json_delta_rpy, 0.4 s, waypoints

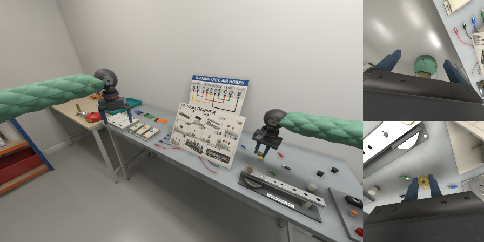R 549 -506 104, 0 0 -100, 83 56 0, 27. L 742 217 259, 0 0 -100, 0 -100 0, 110. Base. Camera 150 -18 572, 86 -14 -50, -16 -99 0

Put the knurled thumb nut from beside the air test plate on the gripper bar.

{"right": {"position": {"x": -64.0, "y": 36.2, "z": 5.5}, "rotation": {"roll": 0.3, "pitch": 0.2, "yaw": 39.2}, "grip": 0.00}, "left": {"position": {"x": 0.1, "y": 0.3, "z": 0.0}, "rotation": {"roll": 0.0, "pitch": -0.1, "yaw": 0.0}}}
